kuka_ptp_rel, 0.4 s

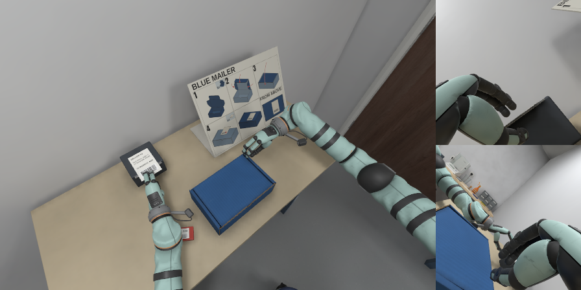R joints 65 40 -21 55 144 -91 -43, 632 -155 125, 9 58 -81, 13 80 59, 15, tips 13 25 105, 17 53 105, 4 53 106. L joints 57 27 -34 62 -47 -21 111, 775 139 76, 82 -24 -52, -54 -1 -84, 27, tips 13 -19 104, 18 -59 105, 4 -59 105. Torso joints 218. Base. Camera 389 161 695, 48 -36 -80, -61 -80 -1

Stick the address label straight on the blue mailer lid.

R: PTP_REL {A1 -0.09, A2 0.07, A3 0.00, A4 0.33, A5 -0.07, A6 0.14, A7 0.11}
R: GRIP(15.2)
L: PTP_REL {A1 3.01, A2 -4.35, A3 5.08, A4 -9.65, A5 -15.94, A6 6.14, A7 8.31}
L: GRIP(13.3)
L: SET_thumb({thumb_x 0.1, thumb_y -4.5, thumb_z 0.0})
L: SET_index({index_x 0.0, index_y 6.0, index_z 0.0})
L: SET_middle({middle_x 0.0, middle_y 6.0, middle_z 0.0})
